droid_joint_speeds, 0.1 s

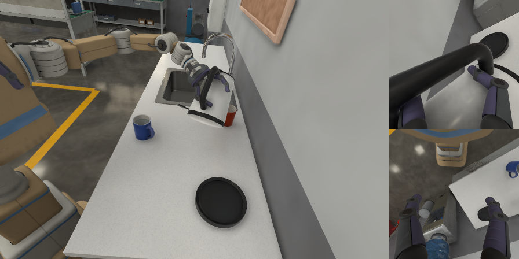R joints 163 -19 -132 60 15 95 156, 279 56 1333, 0 0 -100, 0 100 0, 126, tips 0 -74 146, 0 74 147. L joints 83 95 -75 85 -31 23 122, 493 597 1186, 90 -24 -37, -43 -58 -69, 63, tips 0 36 146, 0 -44 147. Torso joints 557. Camera 730 37 1527, -37 67 -64, 83 56 10

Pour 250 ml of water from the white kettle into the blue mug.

[0.00, 0.00, 0.00, 0.01, 0.00, 0.00, 0.00, 0.00, 0.000, 0.000, 0.000, 0.000, 0.000, 0.000, -0.11, -0.57, -0.02, -0.55, 0.18, -0.64, 0.16, 0.04, 0.000, 0.000, 0.000, 0.000, 0.000, 0.000, 0.000]
